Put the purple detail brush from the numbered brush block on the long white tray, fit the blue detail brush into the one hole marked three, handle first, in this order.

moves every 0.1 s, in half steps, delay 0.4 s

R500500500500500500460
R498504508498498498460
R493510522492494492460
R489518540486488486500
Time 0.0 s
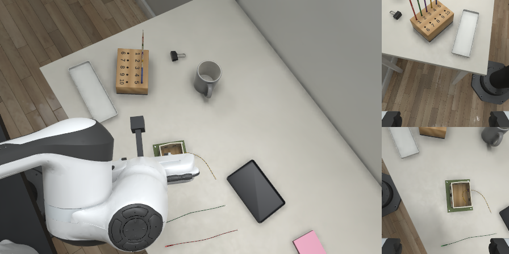C568 R502679296504584554599487512080e388612231 L427685433547574451430498429080e315609387

R484522556481482481460
R482526563479480479462
R482526565479480477500
R482528565479480477500
R482528565477480477500
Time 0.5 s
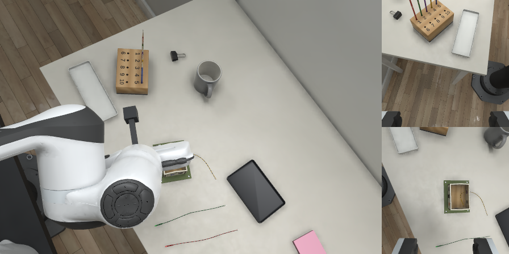C568 R500682302507587548596481519041e389612232 L427685433547574451430498429080e315609387

R480528565477480477500
R482528565479482477500
R484528564479482477500
R482526563479480477500
R482526565479478475500
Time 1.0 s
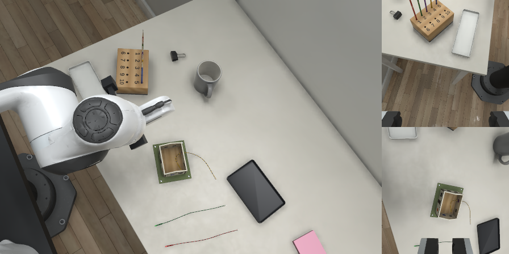C568 R495689321519593530585469543012e392610238 L427685433547574451430498429080e315609387

R484526566479480475500
R484528566479480477500
R484526566479480477500e508510552
R484524564479480477500e486520564
R482524565479480477500e468532573
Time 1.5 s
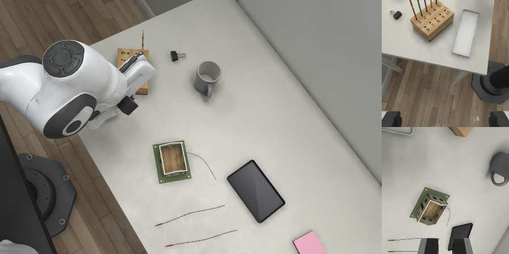C568 R490697339535592516566464565012e398610248 L427685433547574452430498429080e315609387

R484524566479480477500e451544578
R484526566479480477500e439556578
R484528564479480477500e444560572
R484528564479480477500
R486526564479480477500
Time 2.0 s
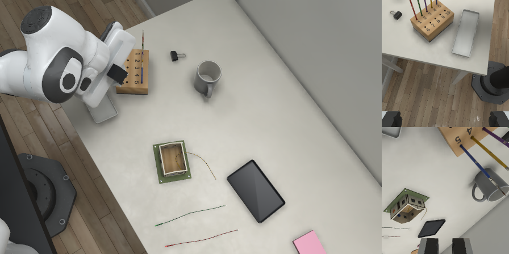C568 R485704357552585505545468583012e397614264 L427685433547574452430498429080e314609387

R488526562479480477500
R492526558479480477500
R498528554479480477500
R511528542481482479500
R525528527483482481500
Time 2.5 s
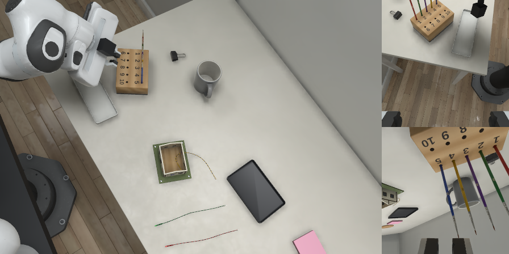C568 R480711375569573500522480596012e385629284 L427685433547574452430498429080e315609387

R534524513487486484500
R530520503490490488500
R522512499494494494500
hold
hold
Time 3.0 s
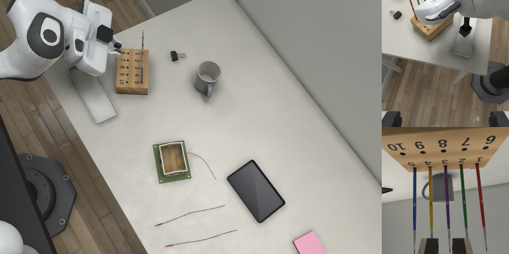C568 R482719387582557501501498600012e380647297 L427685433547574451430498429080e315609387

hold
R518502501
R536504501500500498500
R544506499
R536506499
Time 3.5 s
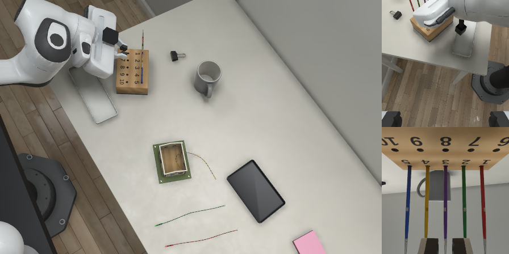C568 R485721387584555502498500600012e380649298 L427685433547574451430498429080e315609387

R530504499
R526504501
R522504501
R518504501e518498507
R510502500
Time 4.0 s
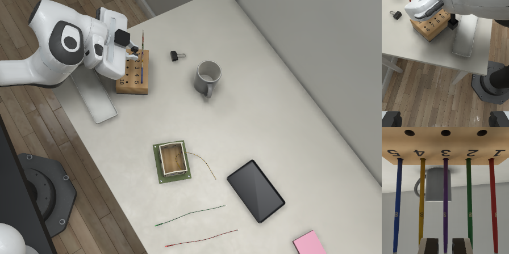C568 R494722387584554501498500600012e384651302 L427685433547574451430498429080e315609387

R504500500
hold
hold
R500500500500500500488
R500500500
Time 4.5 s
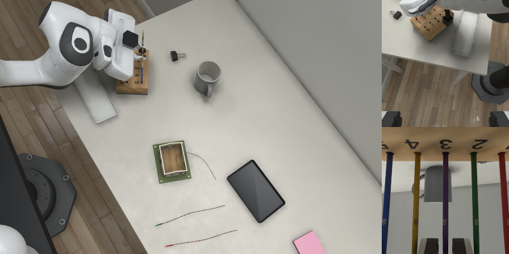C568 R498723388584554501498500600012e388651304 L427685433547574451430498429080e315609387

hold
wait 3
R500498500
R500488500
R500474500
R500468500
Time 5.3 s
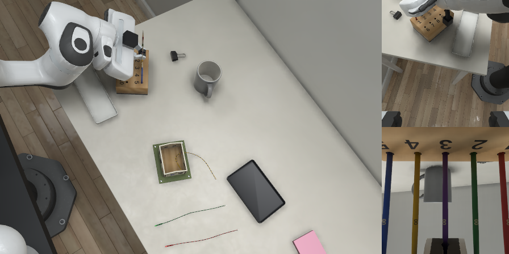C568 R498723388584554502498500600004e388651304 L427685433547574451430498429080e315609387

R500468500
R500464498
R500458498
R496460500498498502500
R492468500494492504500
